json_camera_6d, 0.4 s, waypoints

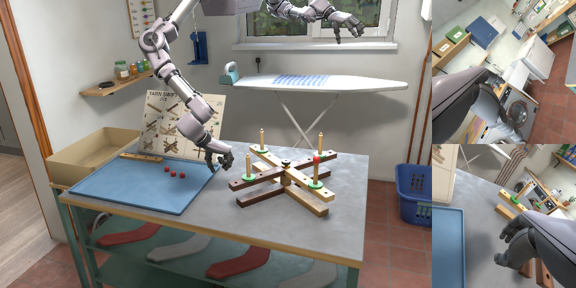R 11 88 1282, 7 91 40, 90 -23 38, 32, tips 15 23 124, 23 70 125, 5 70 126, -11 40 66, -27 37 59. L 614 -493 1617, 43 89 17, -39 2 92, 96, tips 15 12 123, 26 -105 124, 5 -106 125, -16 -106 122, -40 -102 103. Base. Camera 691, -7 -91 -41
{"right": {"position": [0.011, 0.088, 1.282], "rotation": [-0.439, -0.336, 0.833, 0.896, -0.234, 0.378], "gripper": 0.032, "thumb": [0.015, 0.023, 0.124], "index": [0.023, 0.070, 0.125], "middle": [0.005, 0.070, 0.126], "ring": [-0.011, 0.040, 0.066], "little": [-0.027, 0.037, 0.059]}, "left": {"position": [0.614, -0.493, 1.617], "rotation": [-0.812, 0.462, -0.356, -0.393, 0.017, 0.919], "gripper": 0.096, "thumb": [0.015, 0.012, 0.123], "index": [0.026, -0.105, 0.124], "middle": [0.005, -0.106, 0.125], "ring": [-0.016, -0.106, 0.122], "little": [-0.040, -0.102, 0.103]}, "base": [0.000, 0.000, 0.000]}

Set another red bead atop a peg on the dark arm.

{"right": {"position": [0.011, 0.088, 1.282], "rotation": [-0.432, -0.341, 0.835, 0.899, -0.230, 0.372], "gripper": 0.032, "thumb": [0.015, 0.023, 0.124], "index": [0.022, 0.070, 0.125], "middle": [0.005, 0.070, 0.125], "ring": [-0.012, 0.040, 0.065], "little": [-0.027, 0.037, 0.059]}, "left": {"position": [0.614, -0.493, 1.617], "rotation": [-0.812, 0.462, -0.356, -0.393, 0.017, 0.919], "gripper": 0.096, "thumb": [0.015, 0.012, 0.123], "index": [0.026, -0.105, 0.124], "middle": [0.005, -0.106, 0.125], "ring": [-0.016, -0.106, 0.122], "little": [-0.040, -0.102, 0.103]}, "base": [-0.010, 0.000, -0.005]}
